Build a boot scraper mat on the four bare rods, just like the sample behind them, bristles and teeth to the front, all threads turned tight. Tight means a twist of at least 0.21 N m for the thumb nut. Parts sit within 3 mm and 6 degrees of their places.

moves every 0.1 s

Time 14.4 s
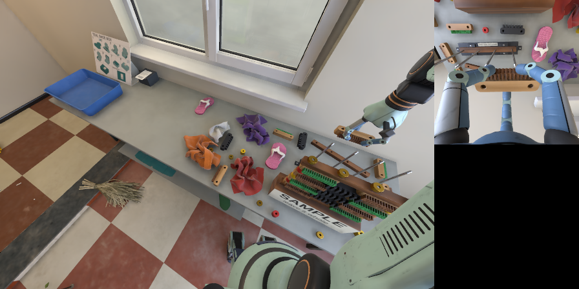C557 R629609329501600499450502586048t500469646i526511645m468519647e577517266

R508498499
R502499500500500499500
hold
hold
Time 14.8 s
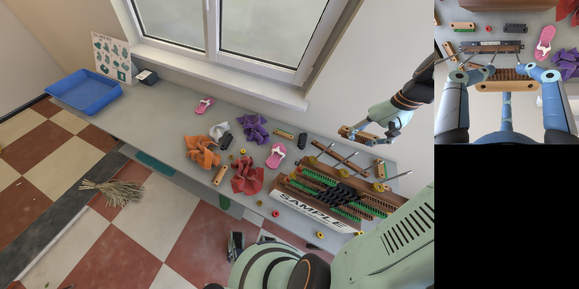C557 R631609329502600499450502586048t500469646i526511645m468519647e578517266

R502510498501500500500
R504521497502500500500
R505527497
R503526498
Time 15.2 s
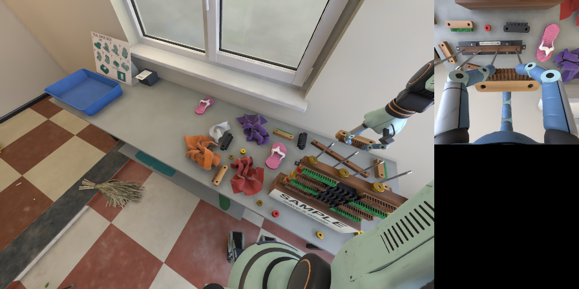C557 R632616328502600500450501586048t500469646i526511645m468519647e580518267

R501520499
R500514500
R499510499
R499507499
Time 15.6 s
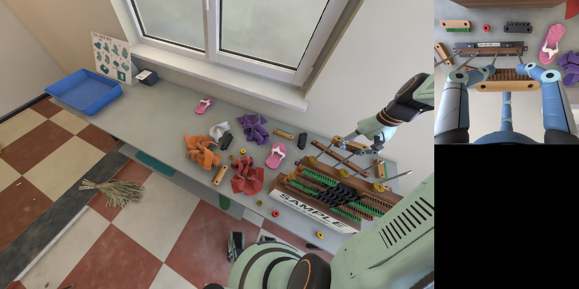C557 R632623328502600500450501586048t500469646i526511645m468519647e582520269

R500505499
R500504499
R500503501
R501503503
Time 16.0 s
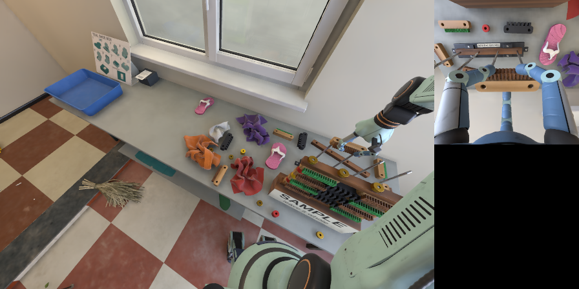C557 R632626328502600500450501586048t500469646i526511645m468519647e582520269

R501504501
R500505499
R499508499
R500512500501500500500
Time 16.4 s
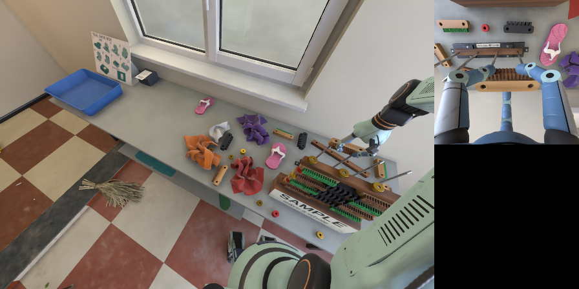C557 R632628328502600500450501586048t500469646i526511645m468519647e583521270

R500519500504500498500
R500527499507500497500
R499532498508500496500
R499536499508500496500
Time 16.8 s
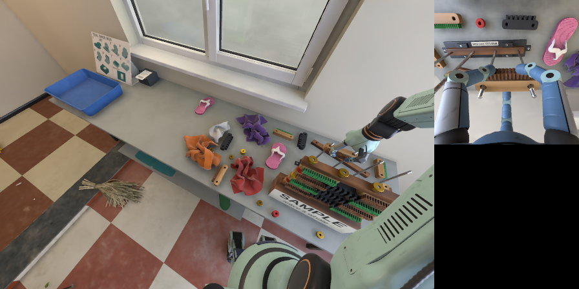C557 R633639328506599509450495586048t500469646i526511645m468519647e584522272

R500542500
R500548500
R500551501501500499500
R500551501
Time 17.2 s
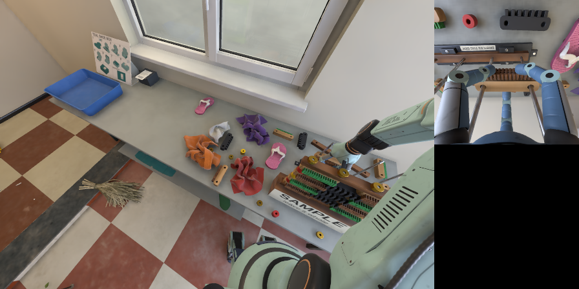C557 R632660328508599513450493586048t500469646i526510645m468519647e590531279

R500550500
R501548500
R501532501
R500513501
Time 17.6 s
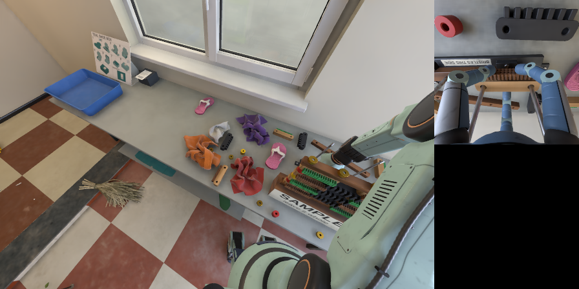C557 R632679327508599513450493586047t500469646i526510645m468519647e596542287

hold
R500501501500500500500i496501499m509494498
Rt500501500i499501500m503498500
Rt500499500i501501500m499501500
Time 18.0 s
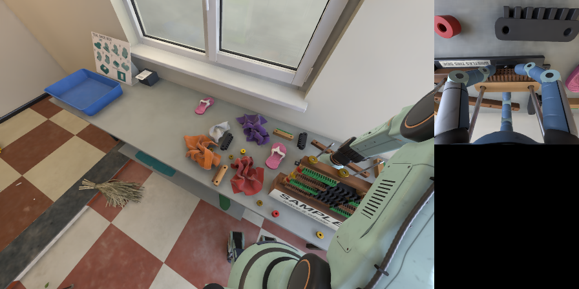C557 R633680328508599513450493586048t500469646i526510645m467519647e597543287

Rt500496500i503502500m498502500
Rt500494500i505503500m496502499
Rt500491500i510509501m495503499
Rt500492501i509509502m498501500
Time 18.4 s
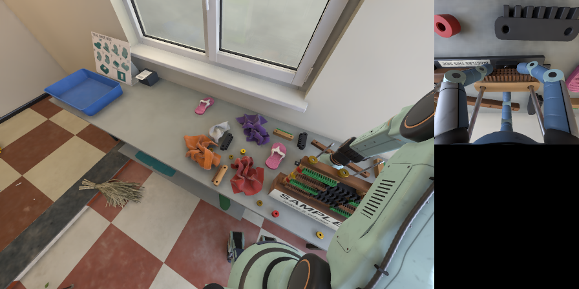C557 R633680328508599513450493586059t500463646i531513645m464521647e597543287

Rt500496501i505507501m501499500
hold
Ri500501500
hold
hold
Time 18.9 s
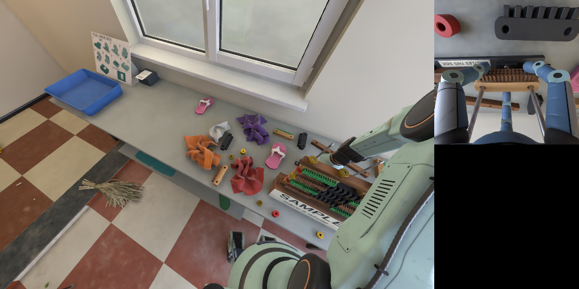C557 R633680328508599513450493586066t500459647i536520646m464521647e597543287

R500494499
R500486499
R500469500
R500453500
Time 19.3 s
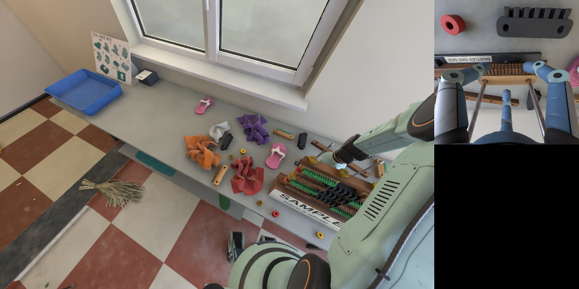C557 R633672328508599513450493586066t500459647i536520646m464521647e594538284

R500444500
R500441500
R500439500
R501440499t500494500i505503500m495503500
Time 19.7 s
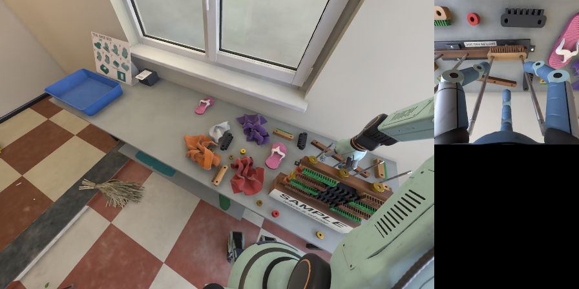C557 R632650328508599513450493586066t500459647i536520646m464521647e585524273

R502440498t500490500i508505500m491505500
R505442495499501501500
R514454484500509502500
R522469474501518503500m498501500
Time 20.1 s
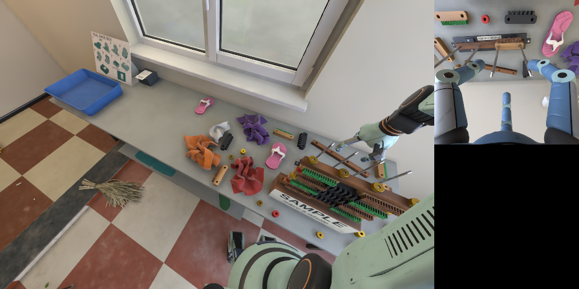C557 R636622324508599513455492589084t500450647i543525646m456525647e579515262

R525486471501525504500
R525496471501530504500
R523503473501533504500
R521507475501534504500
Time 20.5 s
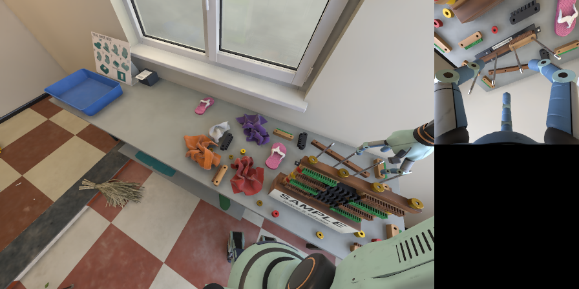C557 R646619311507599512497488599085t500449647i544525646m456526647e581514258

R519509477501535504500
R517510479501535504500
R516511480500534504500
R516512480500535504500
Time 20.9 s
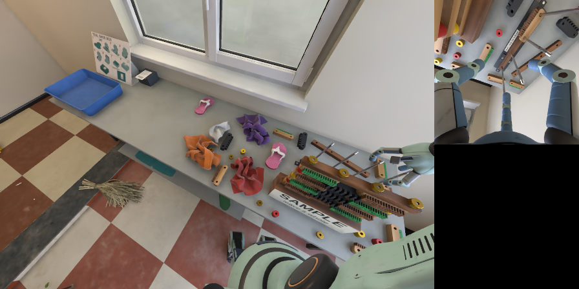C557 R654623302506599510549488586085t500449647i544525646m456526647e586516257

R515511481501535504500
R514512481501535503500
R514512482501536503500
R514512483501536503500
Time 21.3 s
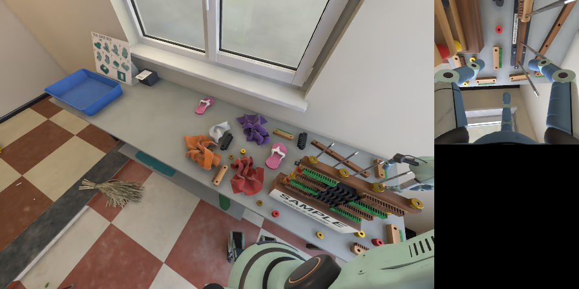C557 R660628293505599509587491549085t500449647i544525646m456526647e592518256

R514513483500536503500
R513512484500535503500
R513512484501535503500
R513513484501536503500
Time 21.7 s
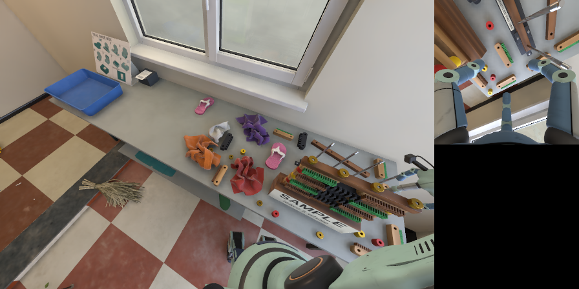C557 R666634286504600507600496496085t500449647i544525646m456526647e598521255

R513514484500536503500
R513514485500535502500
R513514485500535502500
R513514484500535502500
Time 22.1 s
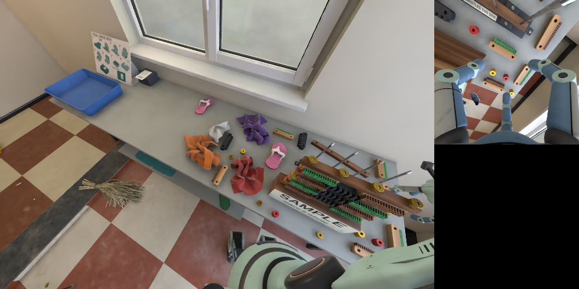C557 R672640279503600506584501445085t500449647i544525646m456526647e604525255

R513515484500536502500
R513515484499536502500
R513515484499536502500
R513516485500535501500
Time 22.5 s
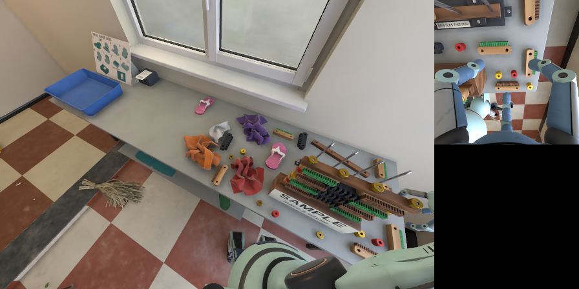C557 R678647272502600504542503409085t500449647i544525646m456526647e611529253

R513516484500535501500
R513517484499535501500
R514518483499535501500
R514520482499535501500
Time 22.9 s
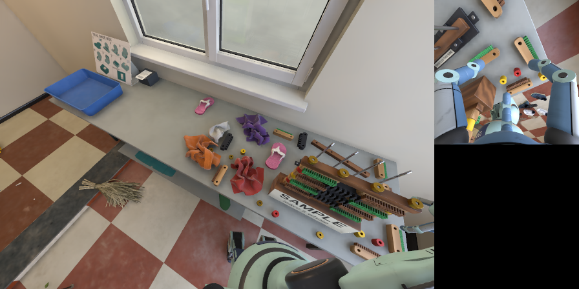C557 R684655265501600503489503401085t500449647i544525646m456526647e618535251

R514521482499534501500
R516523481499535500500
R516525481499534500500
R515528481499532500500
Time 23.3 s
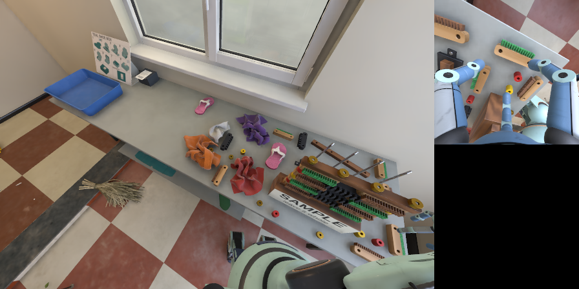C557 R691665256501600501440501420085t500449647i544525646m456526647e626543248

R513530484499527500500
R510529488499521500500
R506523493500512500500
R503516496
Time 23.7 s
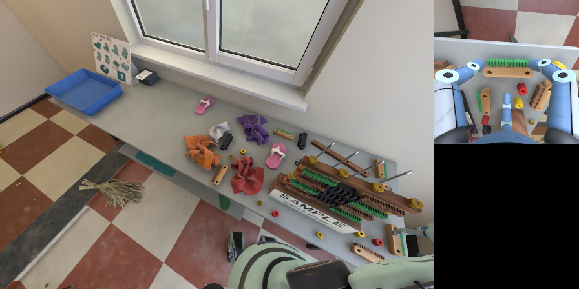C557 R695677251500600500418500443085t500449647i544525646m456526647e633553246

R502507498
hold
R500500500
hold
R500501500
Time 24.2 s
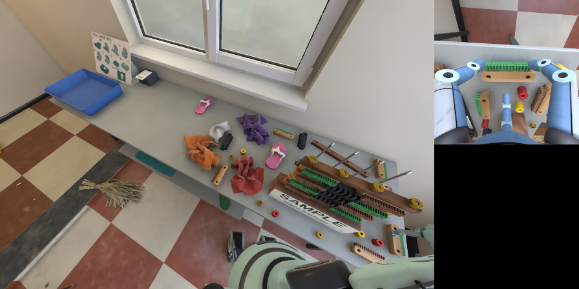C557 R696679250500600500418500443085t500449647i544525646m456526647e634555246

R499506499
R498511498t500506500i495497500m505497500
R498515499499501499500t500512500i489494500m510494500
R499516499t500512500m510494500
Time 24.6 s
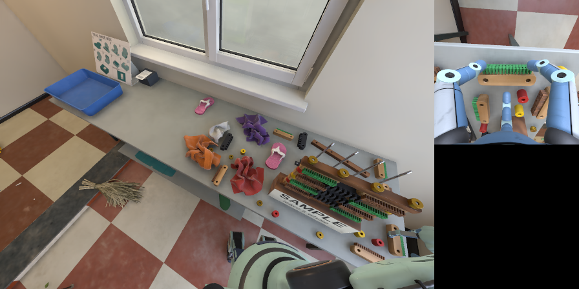C557 R695683250501600500418500443075t500455647i539523646m460523647e635557246

R500512500500500500500t500512500i490494500m510494500
R500507500t500511500i491494500m511494500
R499504500t500504499i496498499m505497499
Rt500504498i494497498m508495497
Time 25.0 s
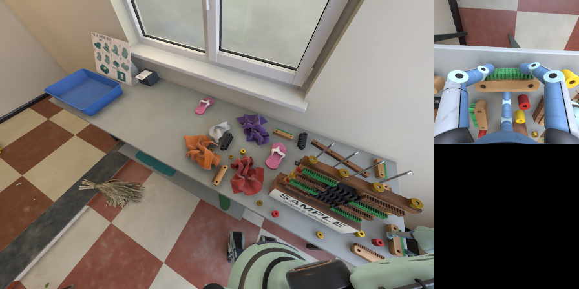C557 R695687249501600500418500443054t500466647i530516646m468519647e637559246

Rt500504498i494499498m509495497
R500500500t500507498i492498498m511494497
Rt500506499i492499499
Rm510494498
Ri494501499m510493497
Ri494502499
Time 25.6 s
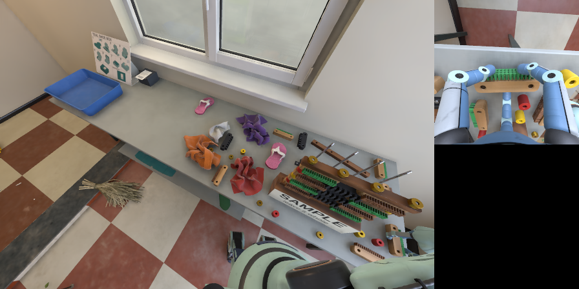C557 R695687249501600500418500443050t500469646i528514646m468519647e637559246

hold
hold
hold
R499490501t500503499i493503499
R498479503500499500500
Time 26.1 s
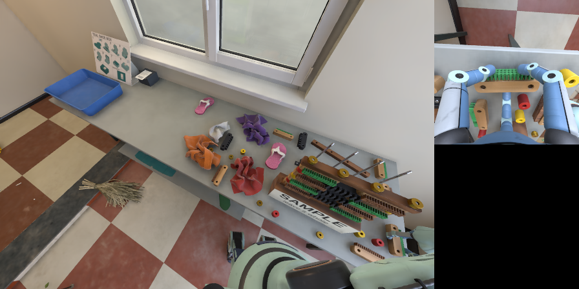C557 R695687249500600500418500443050t500469646i527514646m467519647e636558246

R497467507500491500500
R496460510500481500500t500504499i495497498m511494497
R495460511500473500500
R495466511500468501500
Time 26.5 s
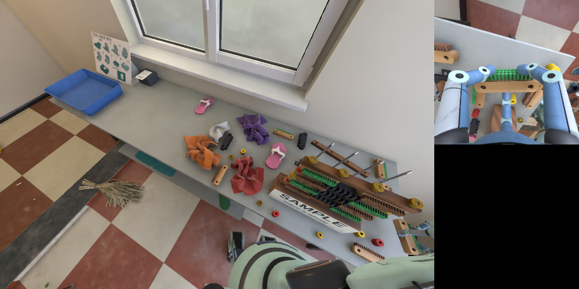C557 R693670253501600500435501424049t500470646i527513645m467519647e629547248

R495471511500465501500i495501499
R496473511500463501500
R495475510500463501500
R495477510500463501500
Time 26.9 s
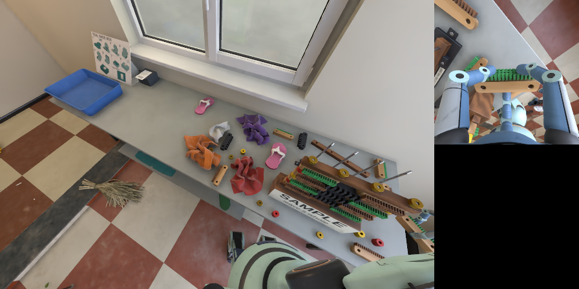C557 R691658258501600500484500401049t500470646i526513645m467519647e623540249

R495478510500463501500
R496480510500463500500i494502499m510492497
R496480510500463500500
R495481510500463501500
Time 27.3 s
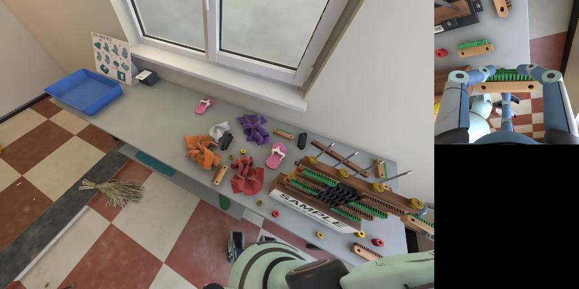C557 R689648263501600500540499408049t500470646i526513645m467518647e618535250

R495481510500463501500
R495482510500463501500
R495482510500463501500
R496483511501463501500i495503499
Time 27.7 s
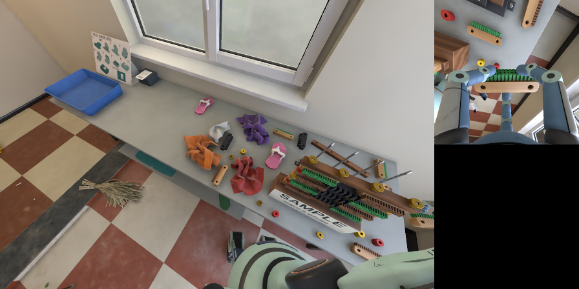C557 R687641266500600499579500438049t500470646i526513645m467518647e614531251

R495483511501462501500
R495483511500463500500
R495483511500463500500i496499499m512494497
R495484511500462501500
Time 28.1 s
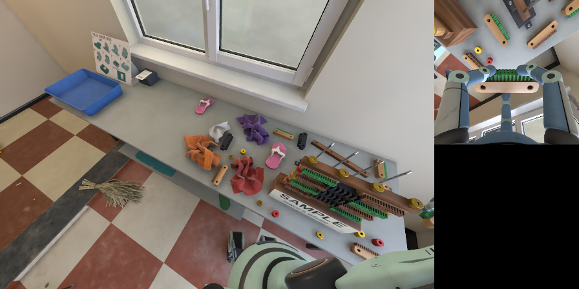C557 R684633271500600500600500491049t500470646i525514645m466518647e610528252

R495484512500463501500
R495484513500463500500
R494485513500463500500
R494485515501463501500
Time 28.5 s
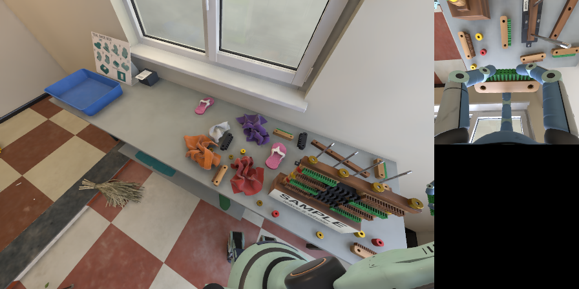C557 R682626278500600499585500553048t500470646i526512645m467519647e607526254

R494486516501463501500
R494486516500463501500i495502499m510493497
R493486517500463501500
R493485519501463500500
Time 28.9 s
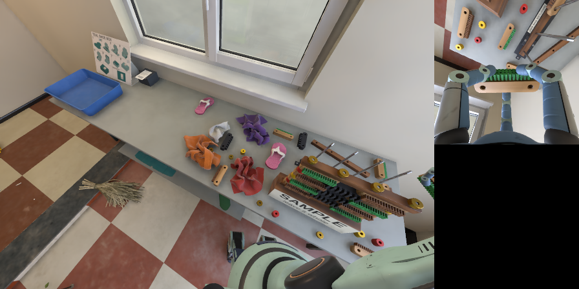C557 R679620284499600500550501587049t500470646i526513645m467519647e604525256

R492486520501463500500
R492486522500463500500
R492486524500464501500
R491486526500465501500
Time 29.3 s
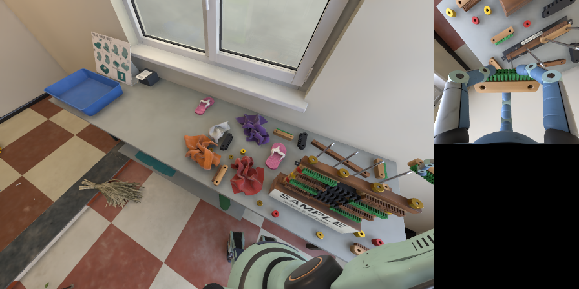C557 R675613294499600500489500599049t500470646i526513645m467519647e601524258

R491486526501469500500
R491487524501475500500
R493491519500483500500
R496495513500490500500i494502499m510492497
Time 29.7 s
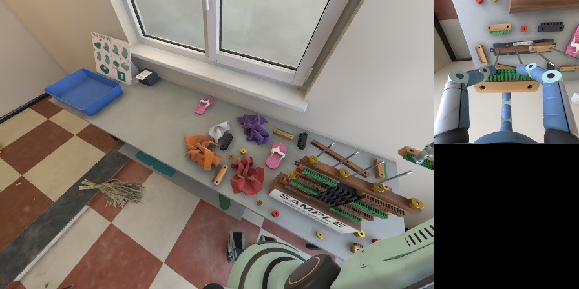C557 R672608304500600500454500589049t500470646i526513645m467519647e599525262

R498498506
R500499501
hold
Ri496499499m512495497
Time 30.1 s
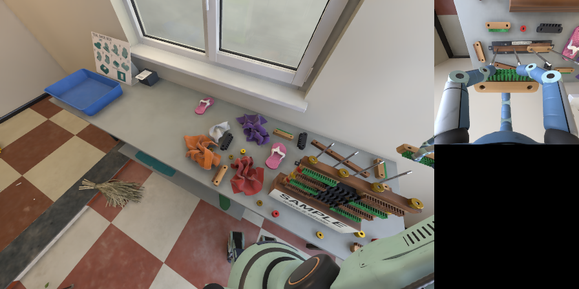C557 R671607306500600500449500586048t500470646i525513645m466518647e599525262

R500502500500499500500
R501511500
R502522500500499500500
R502528500501499499500i495501499m510493497
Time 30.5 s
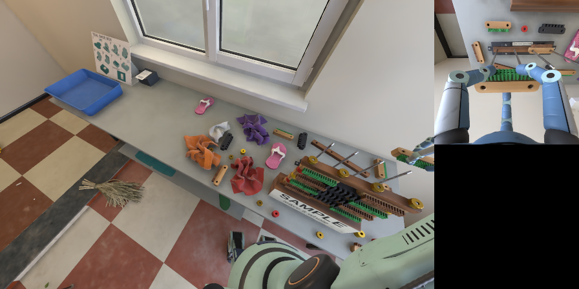C557 R672612306499600500448500585048t500470646i526512645m467519647e600526263

R502529500501499499500
R500523499
R500516500
R500510500
